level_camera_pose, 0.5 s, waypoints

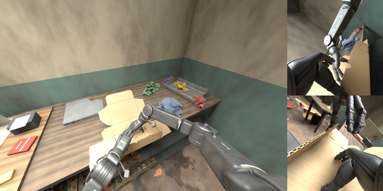R -51 600 377, -3 100 0, -92 -3 -39, 81, tips 15 -8 103, 17 81 106, 3 91 105, -11 90 102, -24 88 86. L -81 523 286, 7 81 58, -40 55 -73, 81, tips 11 10 103, 18 -89 104, 3 -90 105, -10 -90 102, -24 -88 86. Base. Head -13 36. Camera 1413, 0 59 81, 100 0 0
R487650344497600500408497461081t500500500i500500500m500500500r500500500l500500500 L480631322507581558460555427081t500500500i500500500m500500500r500500500l500500500 B500500500 E500500

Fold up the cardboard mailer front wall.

R488652344500600500408500461067t500503500i500501500m504496502 L470637333507583556487556419072t496495501m500500499
